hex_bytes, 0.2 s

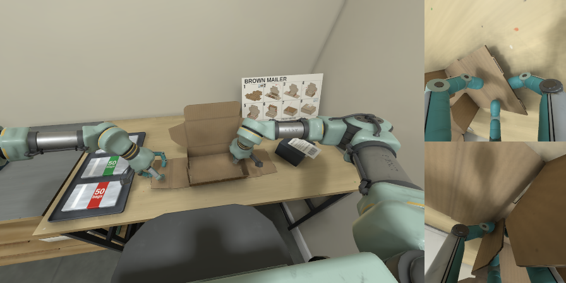R 111 518 408, -6 95 32, -99 0 -17, 2, tips 0 -10 143, 0 4 143, -13 3 146. L -214 516 321, 40 92 5, -91 40 -14, 45, tips 0 31 133, 26 -15 133, -26 -15 133. Base. Camera 532, 0 72 70, 100 0 0

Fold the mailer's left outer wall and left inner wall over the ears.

800800800800800800FFF8008008008008008008008008007FE7927998EB7EF80EAFE800800800800800800800800800800800800
